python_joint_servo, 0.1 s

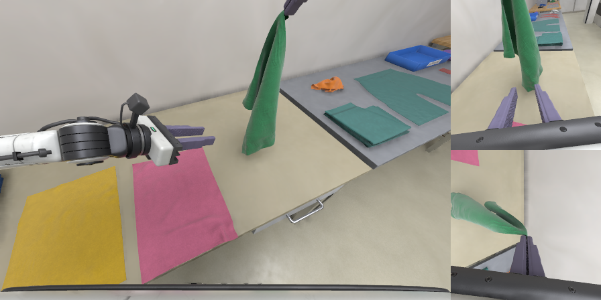R joints 96 27 -50 83 -120 97 -58, 639 -150 1289, 69 15 -71, 69 15 70, 1. L joints 86 61 -99 131 39 -30 48, 476 58 1037, 57 -66 -50, -76 -65 0, 39. Torso joints 403. Base. Head 0 50. Camera 147 0 1367, 64 0 -77, 0 -100 0
right.servo_j([1.675, 0.468, -0.878, 1.453, -2.092, 1.695, -1.005])
right.gripper.move(0.001)
left.servo_j([1.503, 1.064, -1.736, 2.295, 0.680, -0.520, 0.842])
left.gripper.move(0.039)
torso.move(0.403)
base.move(0.000, 0.000, 0.000)
head.move(0.001, 0.874)

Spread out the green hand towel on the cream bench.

right.servo_j([1.673, 0.470, -0.877, 1.456, -2.092, 1.693, -1.005])
right.gripper.move(0.000)
left.servo_j([1.503, 1.064, -1.736, 2.295, 0.681, -0.521, 0.842])
